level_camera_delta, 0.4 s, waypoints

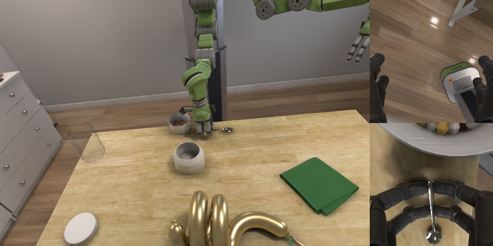R 9 644 706, 11 99 -1, 14 0 99, 4, tips 18 -10 131, 18 10 131, -18 10 130, -18 -9 131. L 755 507 965, 1 99 -14, -92 -4 -38, 126, tips 18 74 147, 18 -74 147, -18 -74 147, -18 74 147. Camera 644, -9 63 77, 99 13 0

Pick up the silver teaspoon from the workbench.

R501495500500500500496t500503497i500494496m500495497r500506496 L500500500500500500500
